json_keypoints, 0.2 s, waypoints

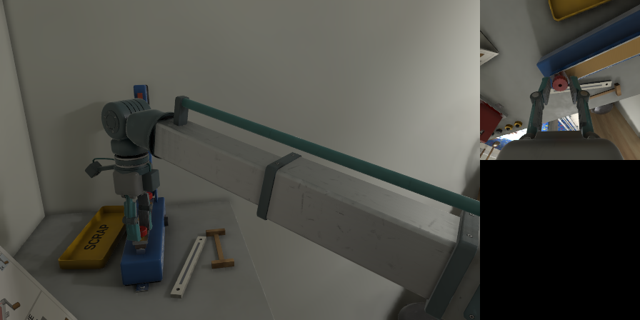R 650 -592 111, 0 0 -100, -41 -91 0, 35. Base. Camera 556 68 458, -17 -94 -30, -98 18 -1
{"arm": {"points": [650.1, -591.8, 231.3, 661.2, -567.2, 111.2, 638.7, -617.2, 111.4]}, "base": [0.0, 0.0, 0.000]}

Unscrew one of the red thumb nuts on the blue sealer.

{"arm": {"points": [650.2, -592.0, 231.3, 673.0, -577.4, 111.2, 626.9, -607.1, 111.4]}, "base": [-0.2, 0.0, 0.000]}
